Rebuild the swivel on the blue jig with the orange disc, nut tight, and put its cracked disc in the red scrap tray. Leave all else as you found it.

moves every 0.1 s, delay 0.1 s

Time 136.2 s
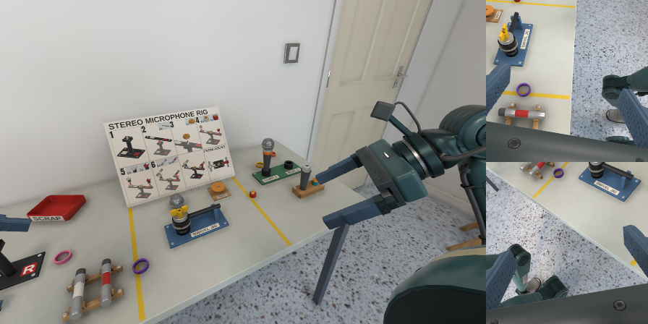C531 R536560321425564514521505598110e607586283 L424563294572555542540515410110e382583216 E474531

hold
B504499500
B514495500
B527489500
B539484500
B549480500
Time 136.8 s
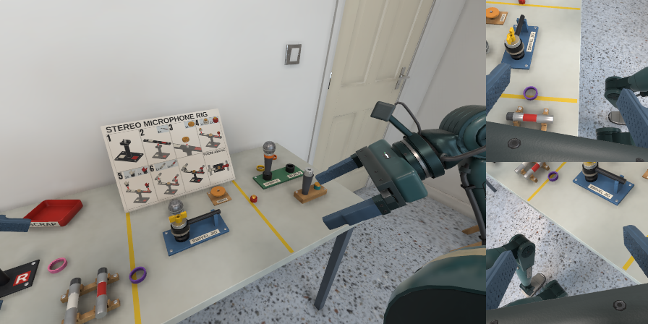C531 R536560321425564514522504598110e607586283 L424563294572555542540516410110e382583216 E474531

B555478499
B557477499
B556478500
B551480500
B543483500
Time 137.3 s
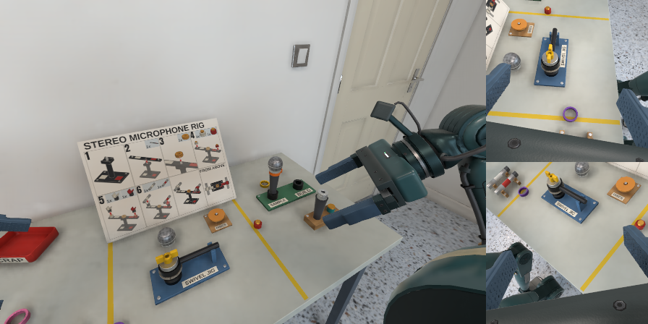C531 R536560321425564513521505598110e607586283 L424563294573555541540515410110e382583215 E474531

B532487500
B519492500
hold
hold
B500500500
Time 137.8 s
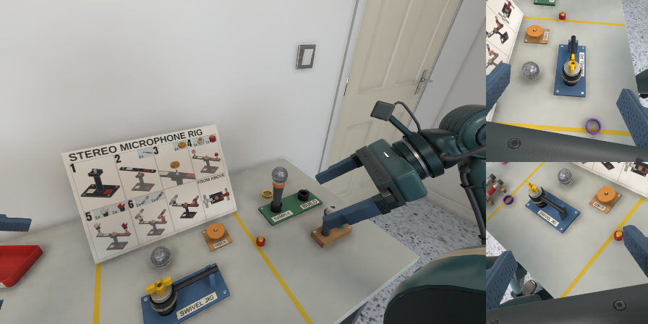C531 R536560321425564513521505598110e607586283 L424563294573555541540515410110e382583216 E474531

E512506
E538521
E572540
E601556
E616564
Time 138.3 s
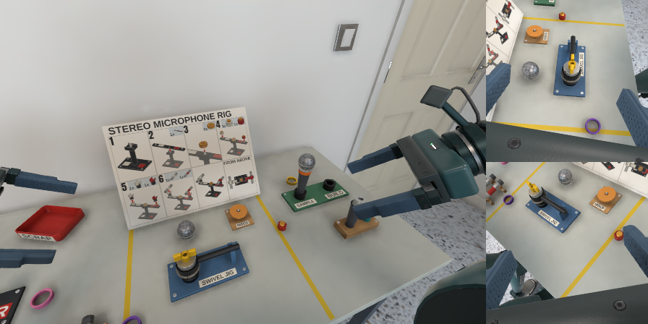C539 R557557311430564531544505590110e617583257 L442560312580555523517515403110e382580246 E488539

E612561
E589549
E554530
hold
hold
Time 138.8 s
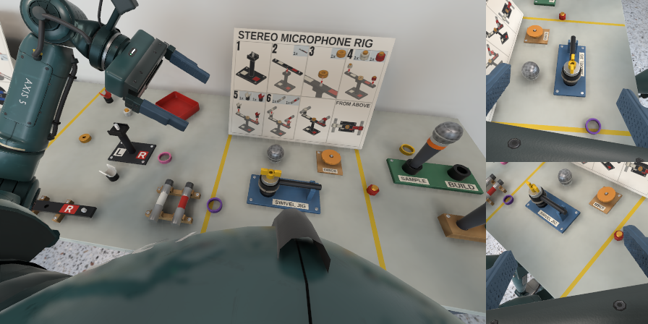C553 R587552283450564558578505563110e619578209 L482555332583555487475515404110e401576297 E513553

hold
hold
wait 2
L503503499497498503500
L506506498494496505496
L508508498493494507500
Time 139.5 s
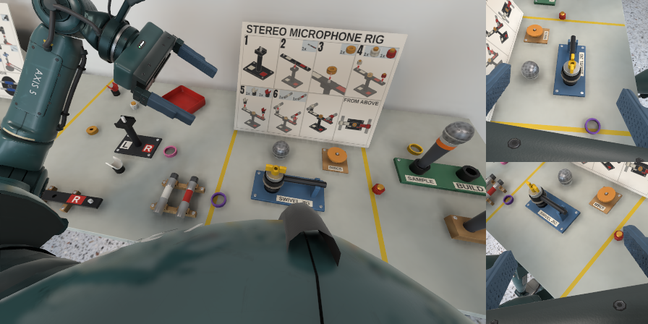C553 R587552282450564558578505562110e619578208 L484556332581557486475512404110e402575299 E513553

L509508498493493508494
L510510497491492509500
L511511497490490510497
L512512497490489511500
L512511497491489511497
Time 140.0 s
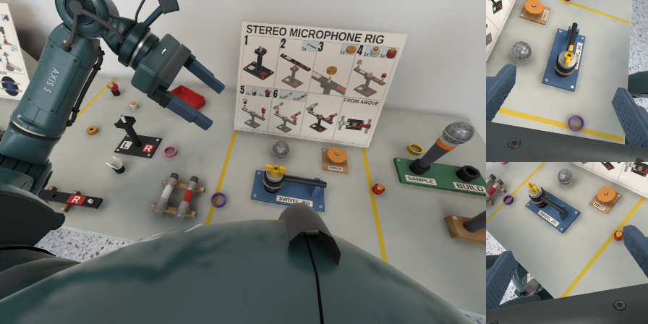C553 R587552282450564558578505562110e619578208 L490561331573567488490493401100e404572303 E513553

L512511497491489511500
L511511497491488510497
L511512497491488510500
L511512496492488511497
L512511496492488511500
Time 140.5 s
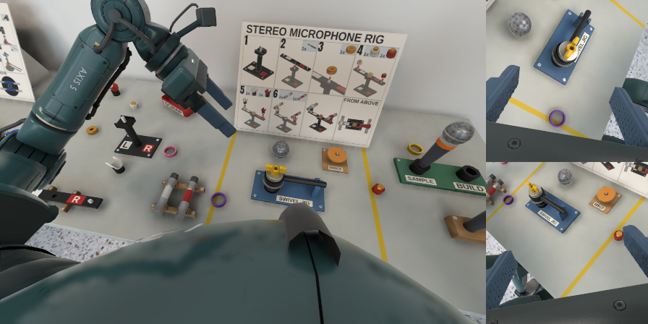C553 R587552282450564558578505562110e619578208 L496568329560579490515477404091e410570309 E513553

L512511497493487510497
L512511497493486510500
L511511497494486510497
L511511497494486510500e514494510
L511511497494486510497e512488511
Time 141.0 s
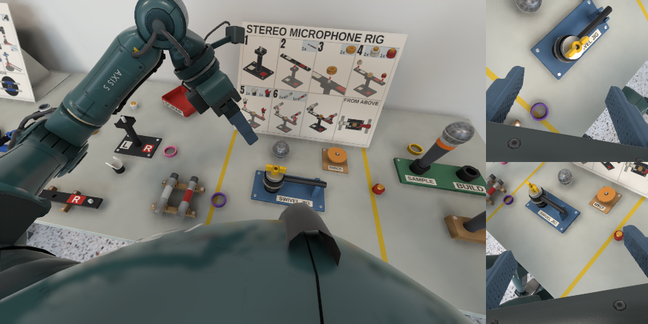C553 R587552282450564558578505562110e619578208 L502574327546588493543471414085e419568315 E513553

L512511497495486510500e511485512
L512511497496486510497e512485512
L511511497496485509500e515489510
L511510497497485509497e516491509
L511510496497485510500e517487510
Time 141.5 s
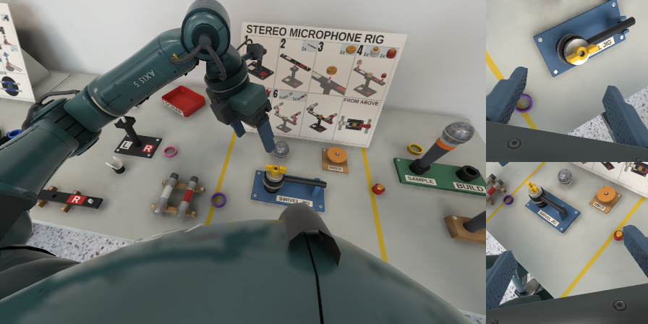C553 R587552282450564558578505562110e618578208 L508580326531595495569474432076e426561320 E513553

L511510496497485510497e517485510
L511510497498485509500e517485509
L511511497499485509497e518483509
L511510497499485509500e519483508
L511510497499485509500e520484507
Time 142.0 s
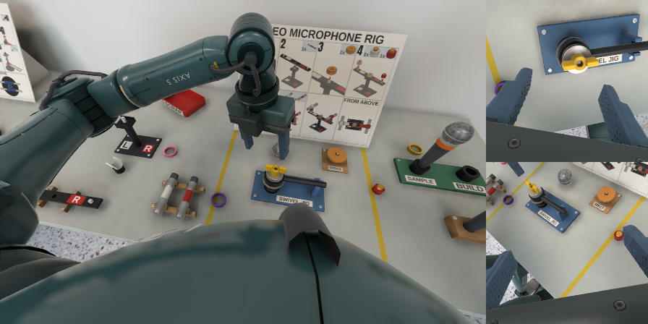C553 R587552282450564558578505562110e619578208 L514585324516599498587485453070e434554324 E513553

L510509497500486508500e519489505
L508507498501488506496
L507506498501490505500e514494502
L506505498500492505500e512488503
L503503499500495503500
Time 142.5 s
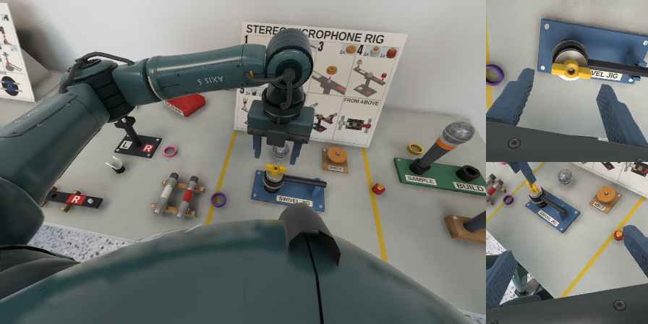C553 R587552282450564558578505562110e619578208 L519590323501600500597499477066e445547327 E513553

L501501500
hold
hold
L500510499
L500520499500500500497
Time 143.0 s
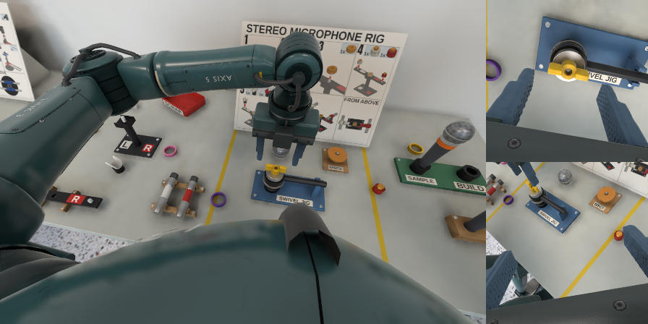C553 R587551282450564558578505562110e619578208 L519591323500600500598500480066e446547327 E513553

L500524500
L500521500
L500512500
L500504500
hold
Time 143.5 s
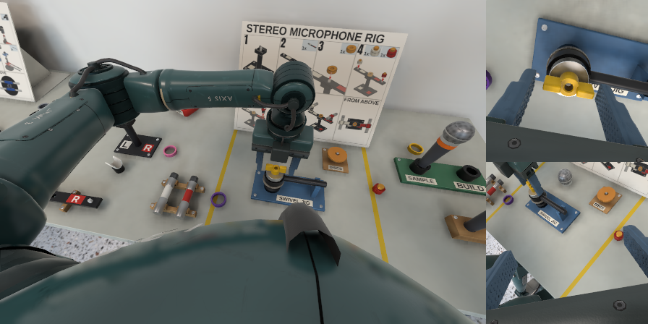C553 R587551282450564558578505562110e619578208 L519599322500600500598500480063e445551326 E513553

L500500500500500500460
L500500500500500500460
L500500500500500500460
L500500500500500500460
L499500500500500500490
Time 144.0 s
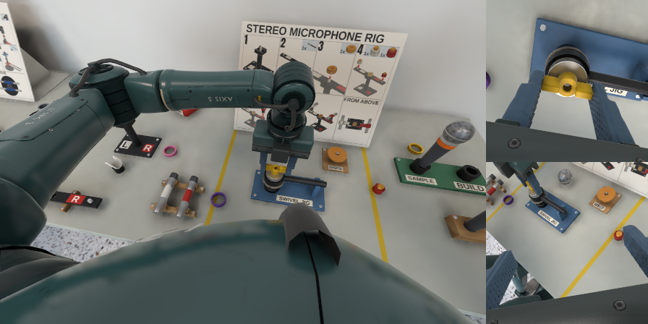C553 R587551282450564558578505562110e619578208 L520600322500600500598500480047e445551326 E513553

L499500500500500500490
L499500500500500500490
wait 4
L499499500500477500500
L499499500500455500500
L499499500500446500500
L498499500500449500500
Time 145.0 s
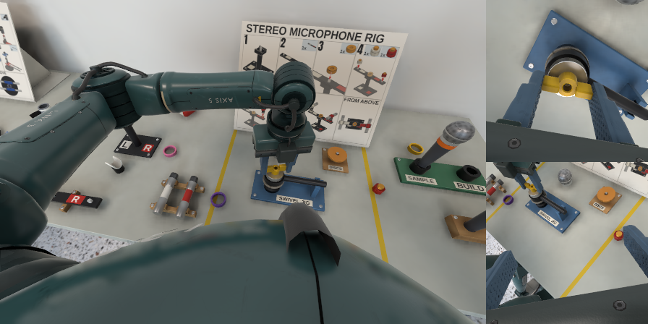C553 R587551282450564558578505562110e619578208 L520600322500600500595500530047e446553326 E513553

L498499500500467500500
L498499500500487500500
hold
hold
L500500500
hold
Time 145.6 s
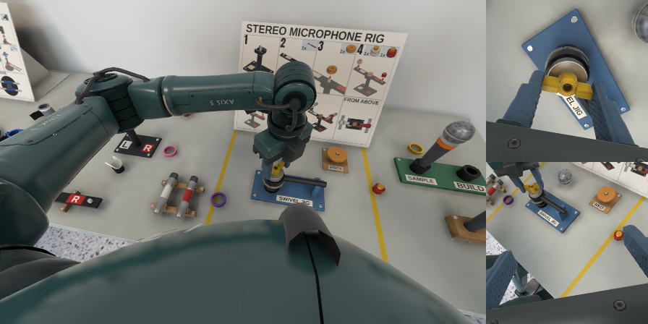C553 R587551282450564558578505562110e619578208 L520600322500600500583500556047e446555325 E513553

hold
hold
L499500500500500500515
hold
hold
hold
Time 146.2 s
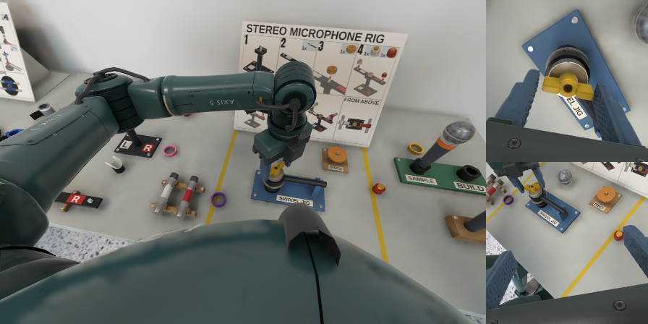C553 R587551282450564558578505562110e619578208 L520600322500600500583500556062e446555325 E513553

L501500499
L504500491
L506499480
L501499479
L492500486
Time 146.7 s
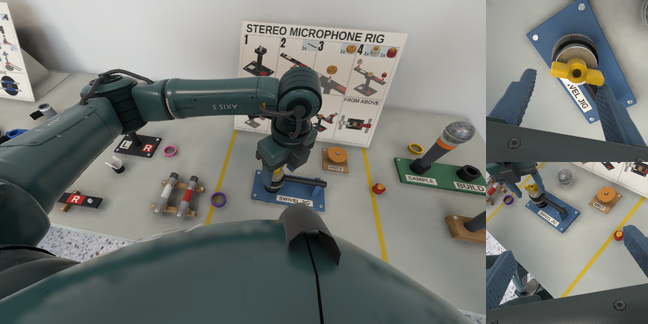C553 R587551282450564558578505562110e619578208 L521599316500600500583500556062e448555325 E513553

L487500503500504500500
L487500520500511500500
L486500528500515500500
L481500528500515500500
L476500518500514500500
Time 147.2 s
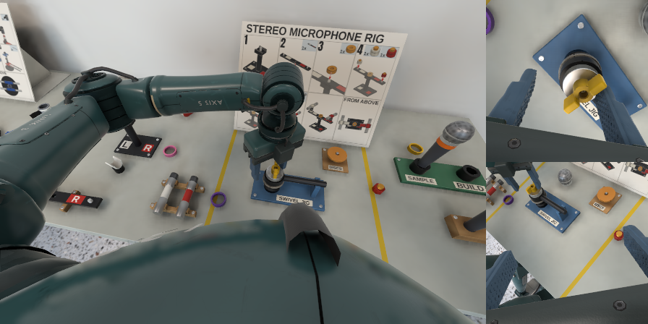C553 R587551282450564558578505562110e619578208 L515599323500600500591500542062e441554325 E513553

L473500504500514500500
L479500490500515501500
L488500481500515501500
L499500477500515501500
L506500478500515500500
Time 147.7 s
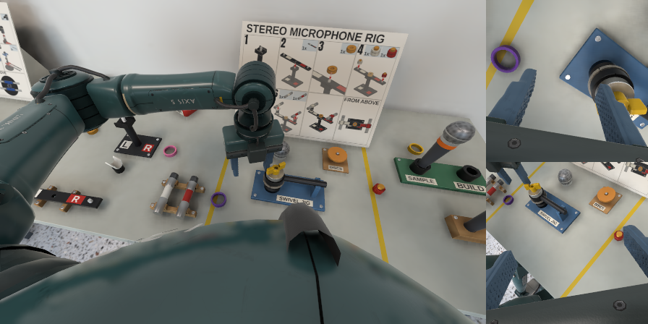C553 R587551282450564558578505562110e619578208 L505599320500600500599500514062e431553324 E513553

L515499485500515500500
L523499495500515500500
L524500509500515500500
L520500521500515500500
L512500529500515500500
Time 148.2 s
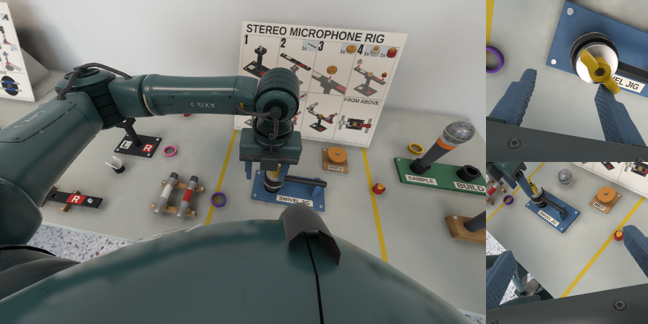C553 R587551282450564558578505562110e619578208 L515599320499600500599501486062e441552326 E513553

L506500533500515499500
L495500530500514499500
L483500523500514500500
L477499510501514500500
L477499497501514500500
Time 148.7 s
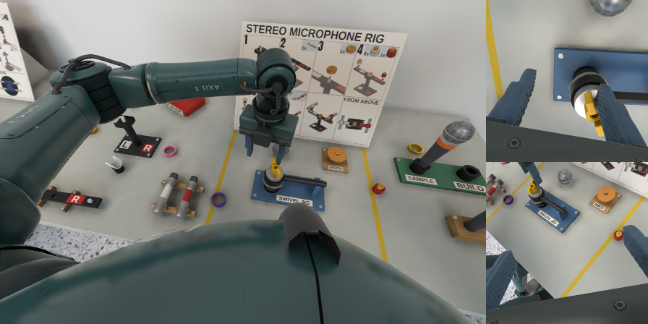C553 R587551282450564558578505562110e619578208 L511599332500600500591500459062e437549326 E513553

L481500486500515500500
L487500480500516500500
L499500478500515501500
L513500480500515501500
L523500489500515500500
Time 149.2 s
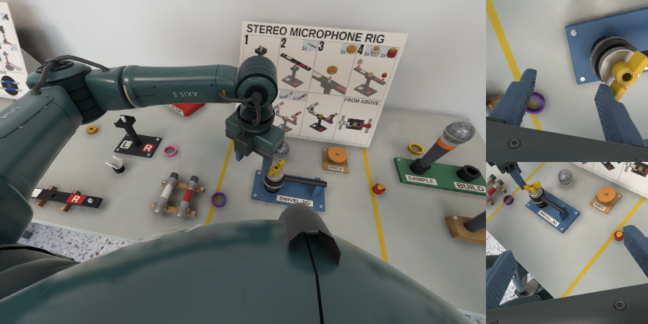C553 R587551282450564558578505562110e619578208 L508599324500600501577501436061e434549326 E513553

L528500499499515500500
L529500511499515500500
L527500519500515500500
L517500526501515499500
L504500528500514499500
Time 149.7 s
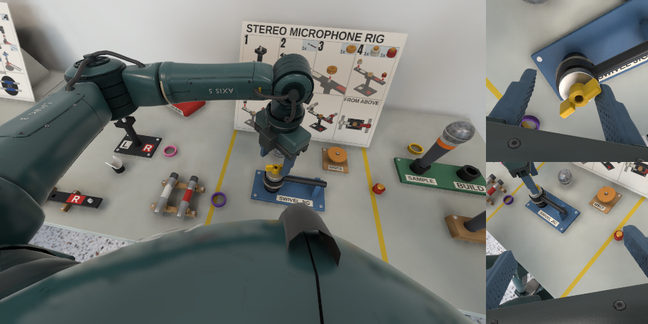C553 R587551282450564558578505562110e619578208 L521599328500600500558500418062e445548327 E513553

L491499524500514500500
L482499517501514500500
L477500506501514500500
L477500495500515500500
L483500485500516500500
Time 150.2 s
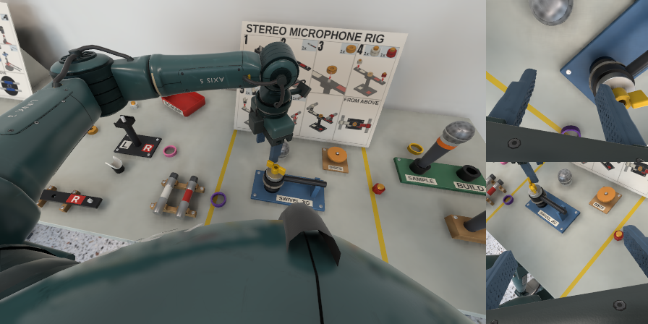C553 R587551282450564558578505562110e619578208 L513599336500600500532500405062e439547327 E513553

L493500478500515500500
L507500476500514501500
L517500479500514501500
L527500486500515500500
L532500495499516500500
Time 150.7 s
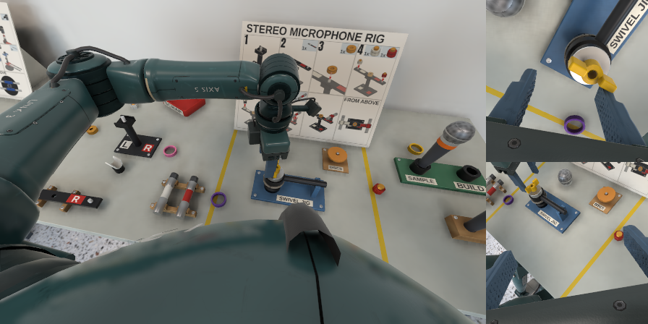C553 R587551282450564558578505562110e619578208 L517599326500600501505501400062e443547327 E513553

L531500507499516500500
L524499517500515500500
L511499523501514500500
L501500524500513499500
L489500521500514499500
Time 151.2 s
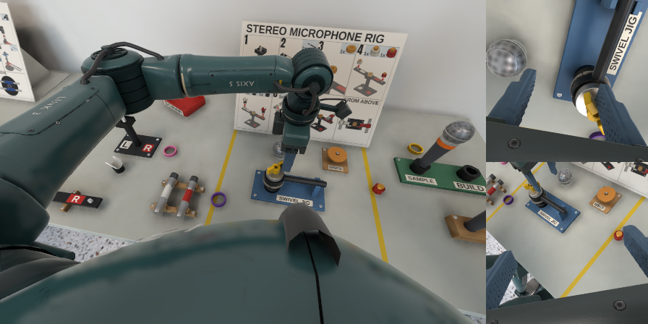C553 R587551282450564558578505562110e619578208 L527599333500600500477500403062e453545327 E513553

L480500514501515500500
L477500502501515500500
L479500490500515500500
L485500480500515500500
L492500473500514501500
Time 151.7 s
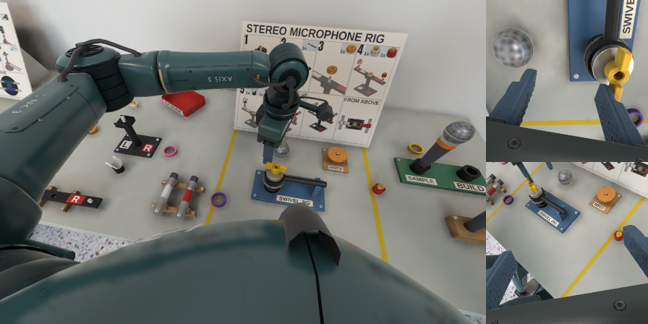C553 R587551282450564558578505562110e619578208 L518598333501600501451501413061e443545327 E513553

L501500471499511501500
L508500474499507500500
L508500483500504500500
hold
hold
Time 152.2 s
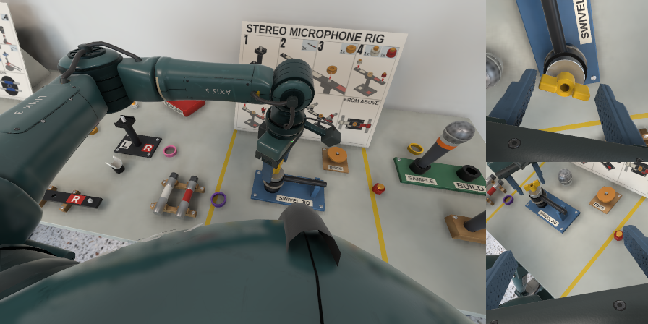C553 R587551282450564558578505562110e619578208 L519598322500600501441500420062e445545327 E513553

hold
L501500501500503500500
L502500502500507500460
L501500501500506500460
L500500501500502500460
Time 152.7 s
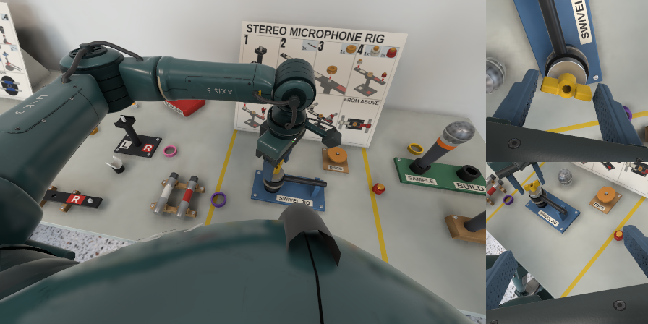C553 R587551282450564558578505562110e619578208 L520598323500600500435500424049e445545327 E513553

L500500500500500500460
L500500500500500500490
L500500500500500500490
L500500500500496500490
L500500500500478500500
L500500500500459500500
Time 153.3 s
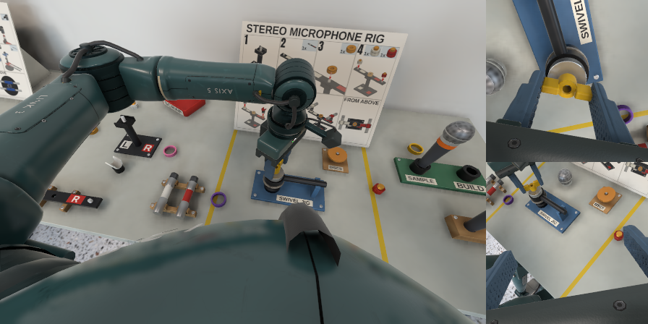C553 R587551282450564558578505562110e619578208 L520598323500600500440500420047e445545327 E513553

L500500500500450500500
L500500500500448499500
L500499500500447499500
L500499500500447500500
L500499500500448500500
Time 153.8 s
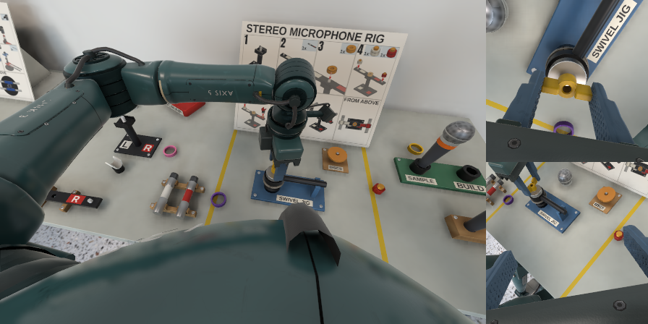C553 R587551282450564558578505562110e619578208 L520598323500600500528500404047e446548327 E513553

L500499500500448499500
L500499500500448499500
L500499500500448500500
L500499500500447500500
L500498500501447500500
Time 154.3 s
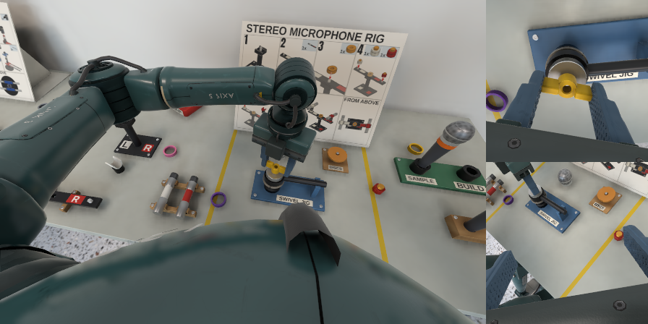C553 R587551282450564558578505562110e619578208 L520598323500600500595500467047e446551326 E513553

L500498500501448500500
L500498500500452500500
L500499500500469500500
L500500500500488500500
hold
